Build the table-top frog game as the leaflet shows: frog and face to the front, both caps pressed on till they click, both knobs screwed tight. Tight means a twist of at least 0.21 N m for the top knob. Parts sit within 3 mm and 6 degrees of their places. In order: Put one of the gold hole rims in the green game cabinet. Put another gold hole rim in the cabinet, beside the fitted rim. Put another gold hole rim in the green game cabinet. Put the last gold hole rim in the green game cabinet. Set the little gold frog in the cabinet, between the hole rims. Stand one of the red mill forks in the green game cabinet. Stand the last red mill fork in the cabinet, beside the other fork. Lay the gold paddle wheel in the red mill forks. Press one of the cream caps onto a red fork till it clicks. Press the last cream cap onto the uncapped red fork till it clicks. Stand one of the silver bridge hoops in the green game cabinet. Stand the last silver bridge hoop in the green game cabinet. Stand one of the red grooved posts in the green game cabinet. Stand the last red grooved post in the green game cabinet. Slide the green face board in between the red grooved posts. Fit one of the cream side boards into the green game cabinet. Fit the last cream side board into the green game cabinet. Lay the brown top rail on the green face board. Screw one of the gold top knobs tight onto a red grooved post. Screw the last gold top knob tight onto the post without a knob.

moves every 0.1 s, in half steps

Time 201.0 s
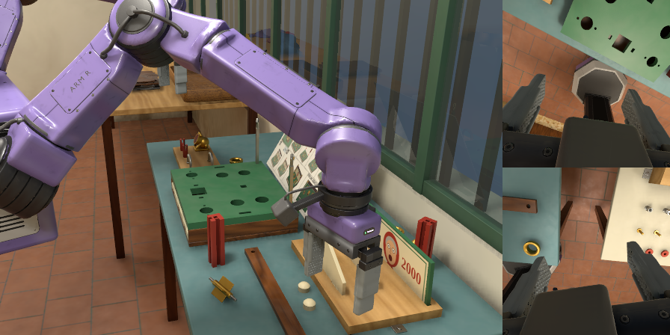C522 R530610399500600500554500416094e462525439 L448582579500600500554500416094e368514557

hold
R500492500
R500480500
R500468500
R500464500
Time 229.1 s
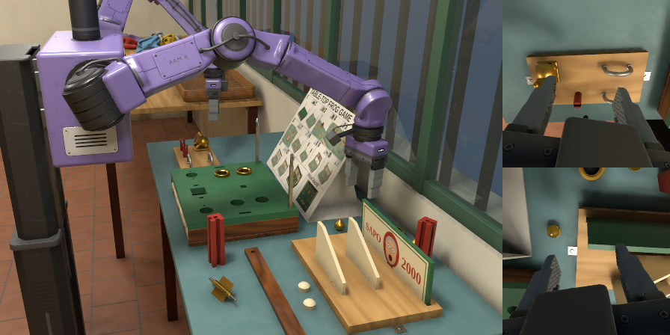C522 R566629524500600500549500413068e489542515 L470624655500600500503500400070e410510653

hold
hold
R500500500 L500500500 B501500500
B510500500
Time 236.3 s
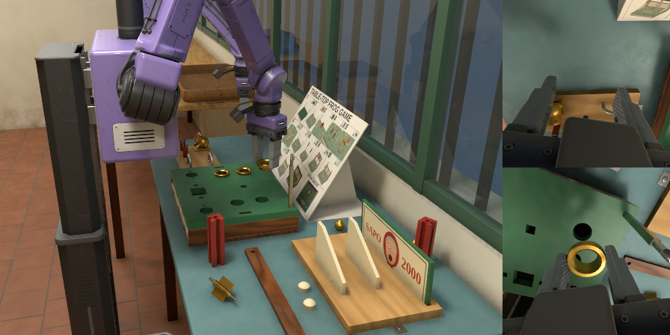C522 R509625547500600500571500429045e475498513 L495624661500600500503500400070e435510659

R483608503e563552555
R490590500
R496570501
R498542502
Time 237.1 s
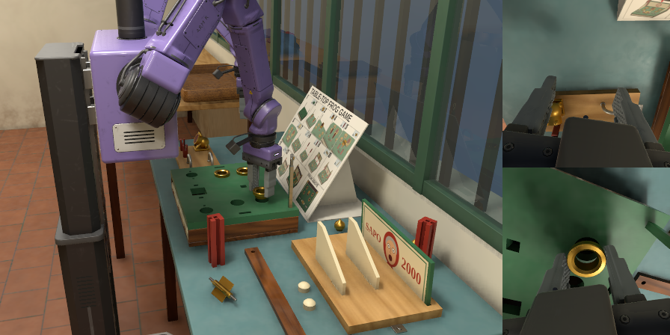C522 R507642547500600500571500429045e486509524 L495624660500600500503500400070e434510659

R500500500
R500504500e509504498
R500508500e513506496
R500510498e513508498
R502510498e510508500
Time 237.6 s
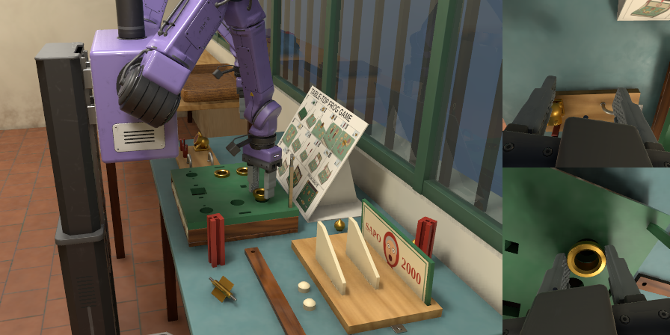C522 R507643547500600500571500429045e488510523 L495624661500600500503500400070e435510659

R502510500e510508500
R500510500e510508500
R500510500e510508502
R500510500e510506502
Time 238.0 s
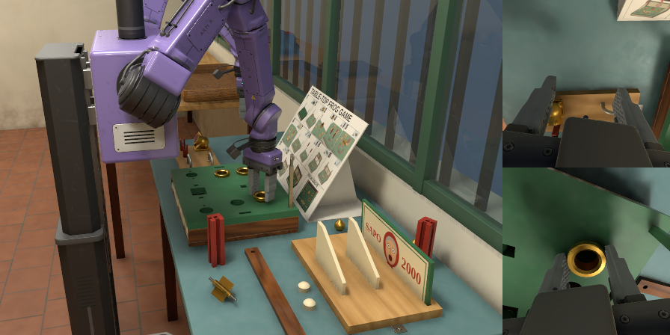C522 R507645547500600500571500429045e489511523 L495624661500600500503500400070e434510659

R500510500e510508502
R498508500e508508502
Re504504499
R500502500
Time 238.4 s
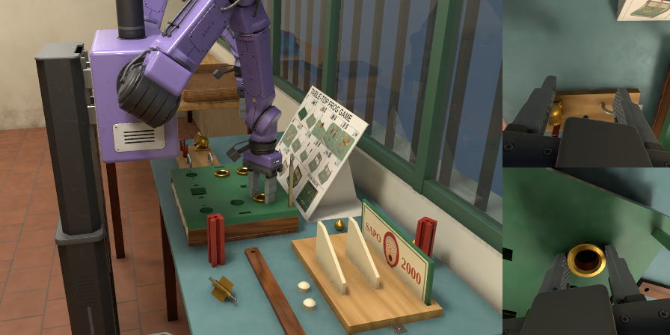C522 R507646547500600500571500429045e491512524 L495624661500600500503500400070e435510659

hold
hold
R500500500
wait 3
R500500500500500500514
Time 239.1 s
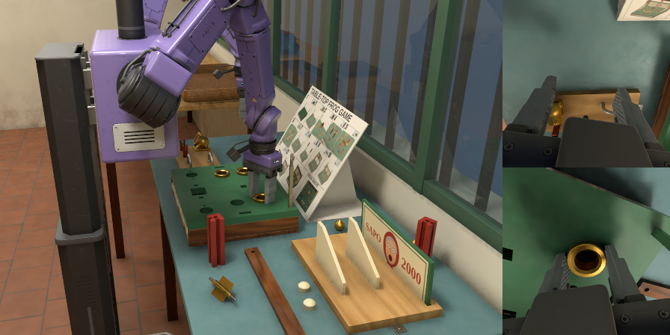C522 R507646547500600500571500429045e491512523 L495624660500600500503500400070e435510659

R500500500500500500513
R500502500
hold
hold
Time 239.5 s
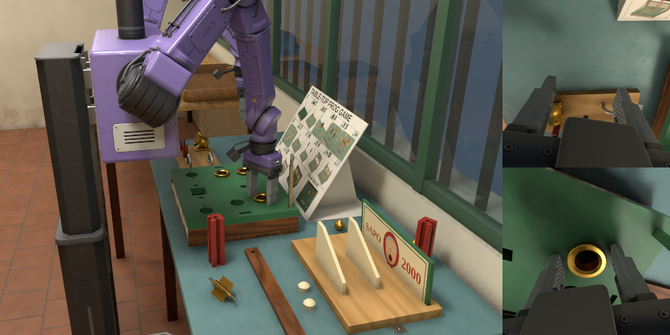C522 R507647547500600500571500429058e491513524 L495624661500600500503500400070e434510659

hold
R498498500
R498486500
R500470498
R502440492
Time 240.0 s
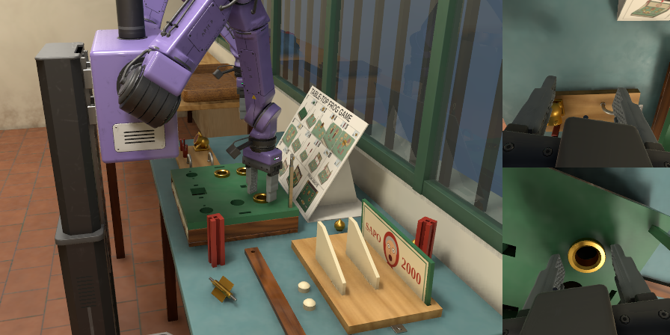C522 R507643547500600500571500429058e490511522 L495624661500600500503500400070e435510659

R505414485
R510408459
R518420430
R521456400
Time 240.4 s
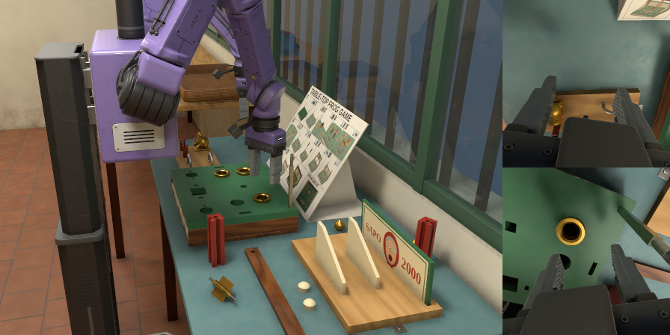C522 R509628539500600501571500429058e484501508 L494624661500600500503500400070e435510659

R523490384500500500503
R520516378
R518526377
R513530378
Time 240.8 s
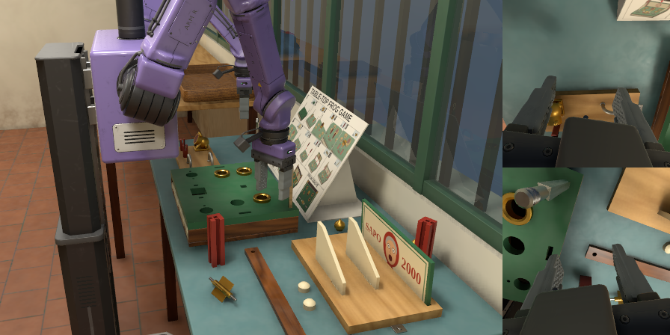C522 R513630517500600501571501429061e484499494 L495624660500600500503500400070e434510659

R508532375
R504532374
R498534373498500500504
R494534375
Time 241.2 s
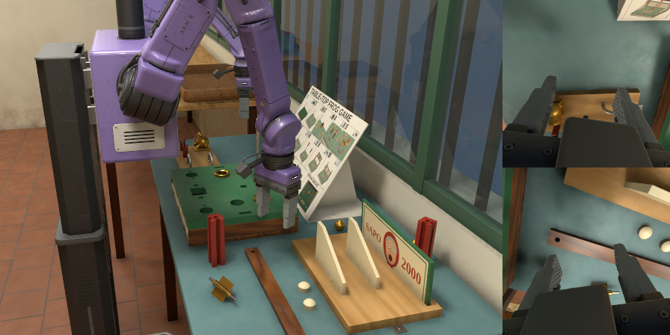C522 R514636495500600501571501429065e488502482 L495624660500600500503500400070e434510659

R490532376
R485532377
R481532376
R477532375
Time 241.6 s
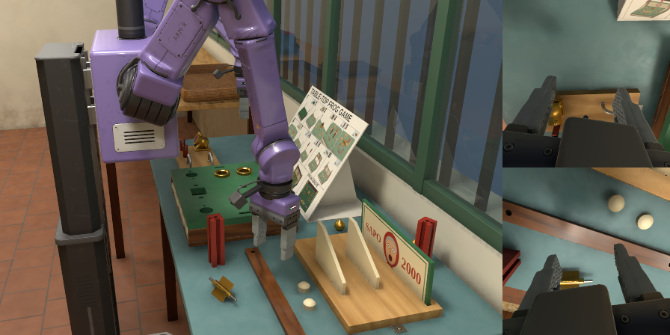C522 R511642473500600501571501429065e488506469 L495624661500600500503500400070e434510659

R475532377496500499503
R469532378
R464532379
R460530380
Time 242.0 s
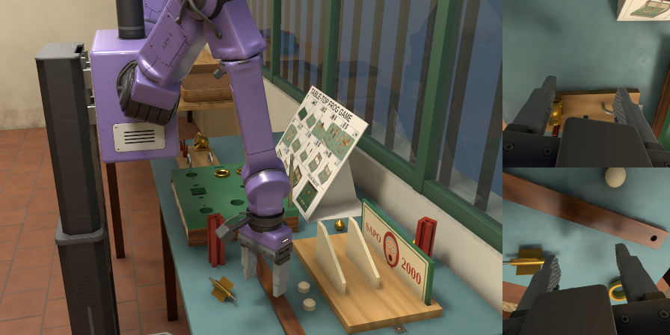C522 R506648452500600501571500429068e484511455 L495624661500600500503500400070e434510659

R456530381e453534426
R451530385e457532437
R448530390e465530448
R456524410e480524468
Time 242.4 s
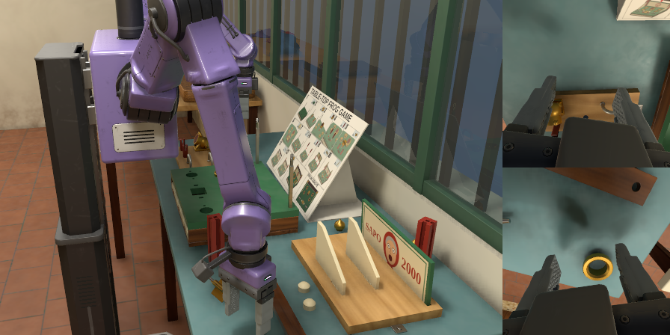C522 R497653432501600501571500429068e476517442 L495624660500600500503500400070e434510659

R468516435e493516482
R483508464e501508494
R491502484e504502499
Re504500501
